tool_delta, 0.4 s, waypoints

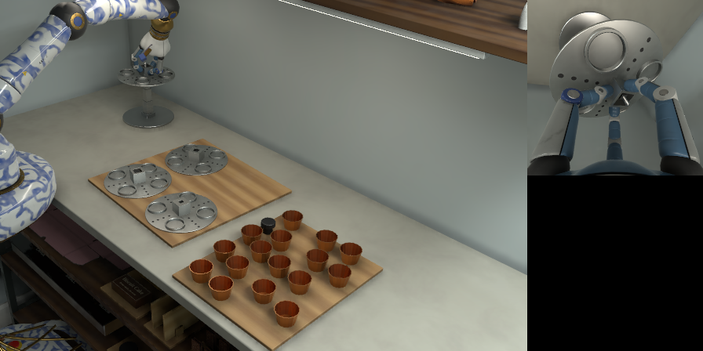R -340 742 1922, -31 89 33, -61 -45 66, 24, tips 0 -11 144, 22 11 145, -21 11 145. Base. Camera 917, 2 50 86, 100 -4 0

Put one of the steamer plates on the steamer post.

R500468561500500500485t500515492i462488475m538488475 B500500500
